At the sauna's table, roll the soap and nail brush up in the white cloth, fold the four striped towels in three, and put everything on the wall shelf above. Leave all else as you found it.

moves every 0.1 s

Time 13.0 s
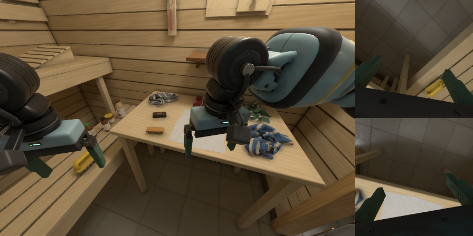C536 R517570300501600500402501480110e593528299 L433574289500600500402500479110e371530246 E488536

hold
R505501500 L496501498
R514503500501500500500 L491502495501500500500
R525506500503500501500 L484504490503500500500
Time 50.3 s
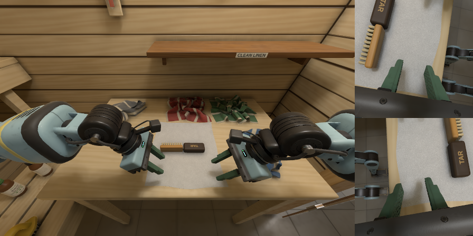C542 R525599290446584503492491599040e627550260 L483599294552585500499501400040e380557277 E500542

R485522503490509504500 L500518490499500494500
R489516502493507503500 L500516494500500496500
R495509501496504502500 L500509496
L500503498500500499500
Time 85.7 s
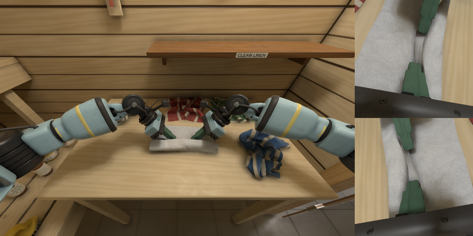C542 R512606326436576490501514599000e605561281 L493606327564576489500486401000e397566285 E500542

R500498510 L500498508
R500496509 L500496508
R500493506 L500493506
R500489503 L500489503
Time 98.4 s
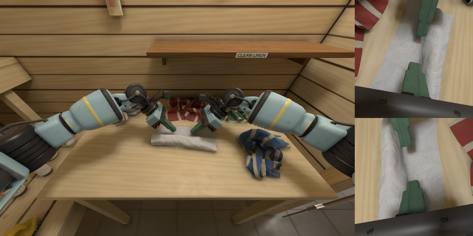C542 R511606335436576490501514599000e599562284 L493603336564576489500486401000e403565288 E500542

R500505503 L500504504
R500506503 L501505504
R500506503 L501505503
R500506503 L500505503
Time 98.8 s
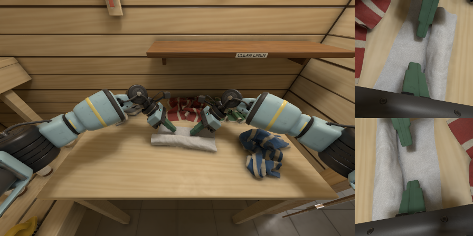C542 R511608337436576490501514599000e598564285 L493605338564576489500486401000e404566289 E500542

R500506502 L499505503
R500506501 L500505503
R500506501 L500504503
R500506501500500500500
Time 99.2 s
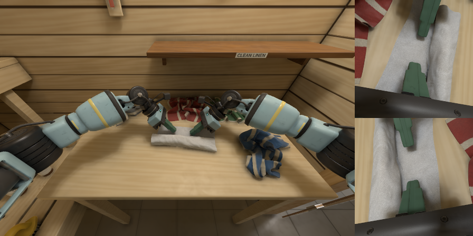C542 R511609338435576490500514599000e597565285 L493606339564576489500486401000e405567289 E500542

L500501501
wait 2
R500506502 L500501503
R500507505 L500501506
R501505508 L500499510
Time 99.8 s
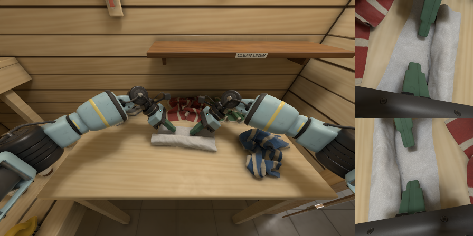C542 R511609338435575490500514599000e597565285 L493607340564576489500486401000e406567289 E500542

R501503509 L500497512
R500500507 L500495509
R500496504 L500493504
R500491501 L501491501
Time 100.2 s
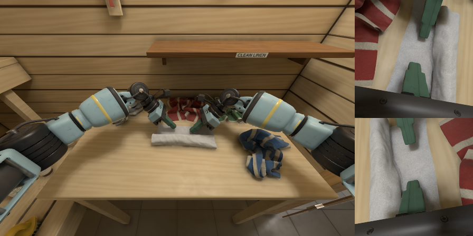C542 R511609341436576490500514599000e595564286 L493605343564576489500486401000e409565290 E500542

R500486500 L500490500
R500485500 L500489500
R500485500 L500490500
R500486500 L500491500
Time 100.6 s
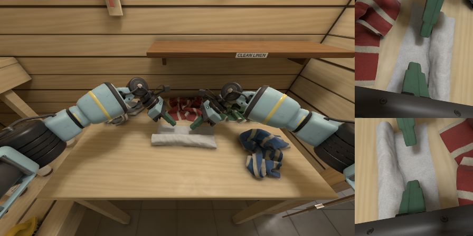C542 R511602341436576490501514599000e595561286 L493600344564576489500486401000e409563291 E500542

R500488500 L500492499
R500491497 L500493497
R500494495 L500494495
R500496494 L500496494
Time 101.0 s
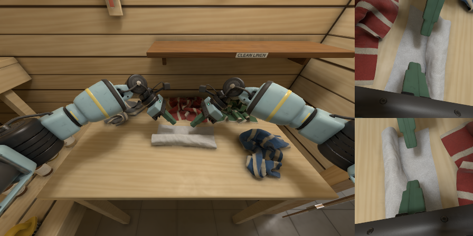C542 R511599340436576490501514599000e596560286 L493597343564576489500486401000e408562290 E500542

R500498493 L500498493
hold
R500500498
L500500500
hold
